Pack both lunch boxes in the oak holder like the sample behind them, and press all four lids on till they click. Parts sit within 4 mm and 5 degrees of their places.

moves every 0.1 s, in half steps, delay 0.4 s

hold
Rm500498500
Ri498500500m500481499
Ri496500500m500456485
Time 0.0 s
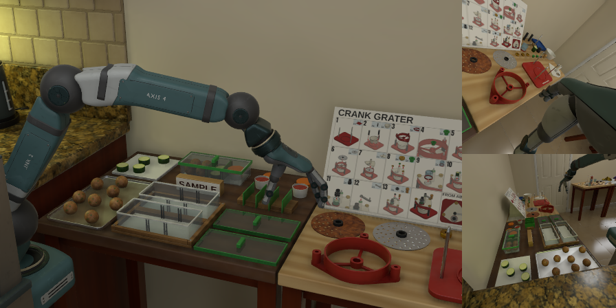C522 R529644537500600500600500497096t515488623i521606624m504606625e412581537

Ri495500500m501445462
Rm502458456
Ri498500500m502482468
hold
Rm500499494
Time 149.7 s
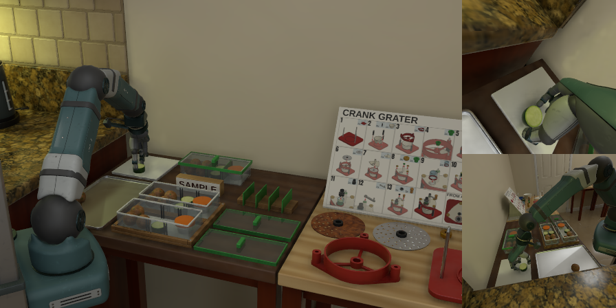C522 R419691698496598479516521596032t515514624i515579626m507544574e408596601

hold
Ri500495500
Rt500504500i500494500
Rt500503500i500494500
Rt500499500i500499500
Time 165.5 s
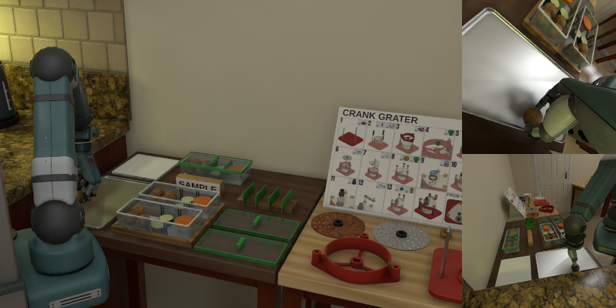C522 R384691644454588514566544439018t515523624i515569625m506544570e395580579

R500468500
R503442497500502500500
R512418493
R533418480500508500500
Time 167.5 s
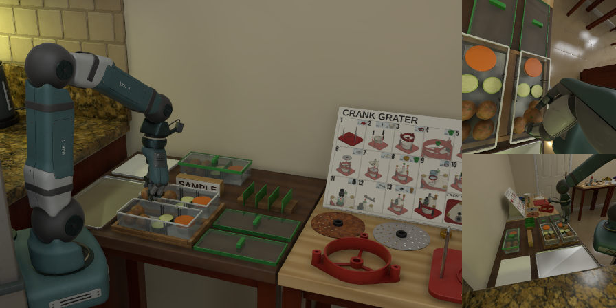C522 R441673609459583538533552421017t516524624i515568625m506545564e403572547

hold
R498520501500500500500
R500540500
R501550502
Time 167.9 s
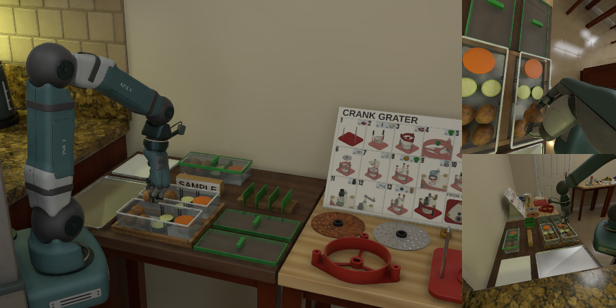C522 R441674609460583539532552421017t516524624i515567625m506545564e403572547

R501550502
R499542503
R502532504
R501518502
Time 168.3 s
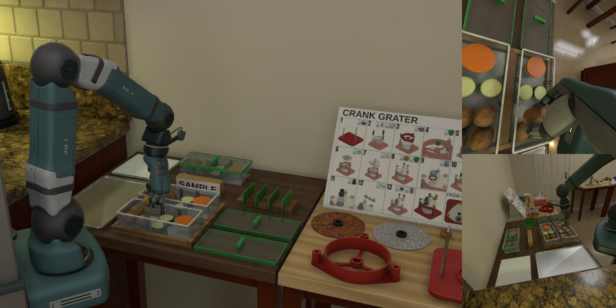C522 R441681609460583538532552421017t516524624i515567625m506545564e406572551

hold
hold
hold
Rt500503499i500497499
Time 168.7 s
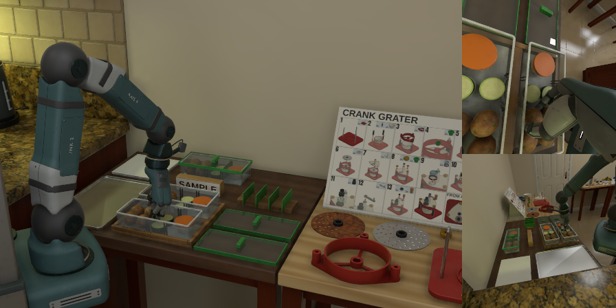C522 R442688610460583538532552421017t516524624i515567625m506545564e408573555

Rt500499500i500499500
Rt500498500i500502500
Rt500496500i500504500
hold
Rt500499500i500504500m500500501
hold
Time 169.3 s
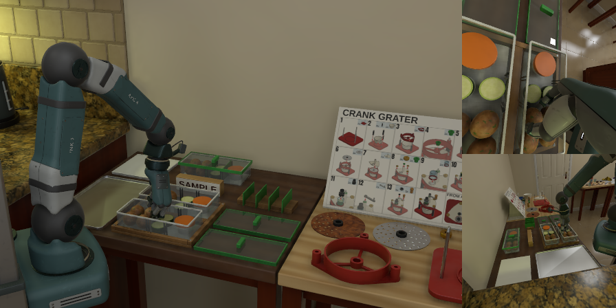C522 R441688610460583538532552421019t516523624i515568625m506545564e409573555

Ri500503500
R501492497i500503500
R504480494502498499500
R508474494506486500500m500500501
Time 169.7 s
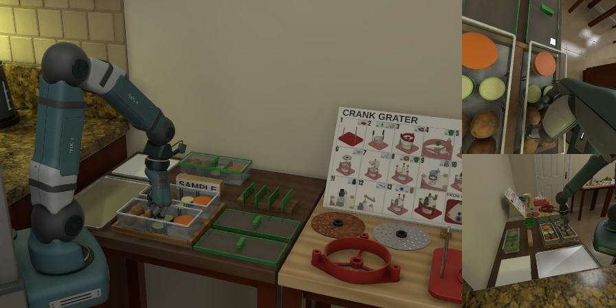C522 R441688610460583538532552421023t516520624i515571625m506545565e409573555

R516476496514468498500m500499504
R522482500520452496500t500499500i500499500m500500506
R522486501521444493500m500500506
R519490503518448490500m500500505
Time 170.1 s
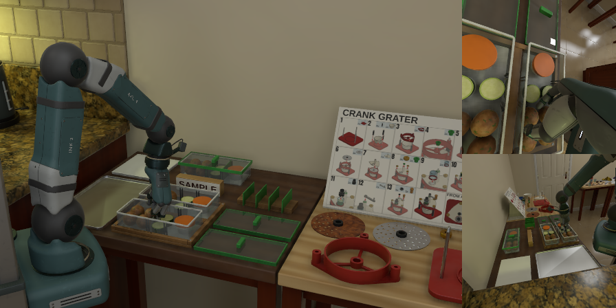C522 R442686609460583539533552421024t516520624i515574625m506545565e408573553

R515492505515456489500
R510494502510470492500
R504498500505486496500
R502500499
